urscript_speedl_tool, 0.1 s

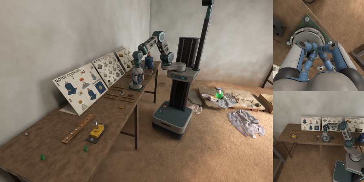R 7 543 1149, 0 100 0, -33 0 -95, 12, tips 0 -19 157, 10 0 153, 0 12 153, -21 0 158. Base. Camera 617, 0 49 87, 100 1 0

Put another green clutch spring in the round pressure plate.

speedl(in_tool([0.000, 0.000, 0.000, 0.00, 0.00, 0.00]), a=5)
rq_move(255)
set_thumb([0.000, -0.014, 0.012])
set_index([0.000, 0.000, 0.000])
set_middle([0.000, 0.013, 0.004])
set_ring([-0.038, -0.010, 0.028])
set_base([0.000, 0.000, 0.00])
